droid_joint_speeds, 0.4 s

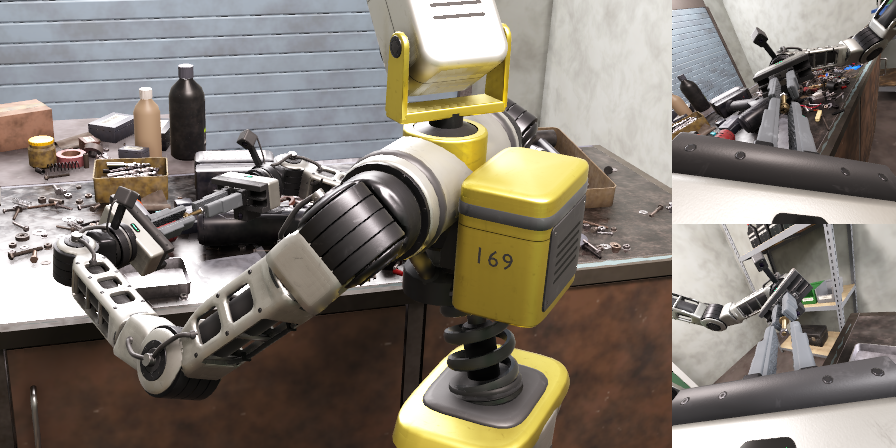R joints 26 32 -18 85 -57 69 -71, 489 -118 1016, 14 99 0, 98 -14 -11, 17. L joints 42 7 -31 65 -67 74 70, 496 -66 1015, -15 -99 0, -86 13 -50, 12. Torso joints 442. Camera -402 1095 1619, 44 -81 -39, -87 -48 3

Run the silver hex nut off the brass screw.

[0.12, 0.23, -0.35, 0.00, 0.34, -0.21, 2.02, 0.84, -0.05, -0.11, 0.20, -0.01, -0.20, 0.12, -2.14, 1.00, 0.000]
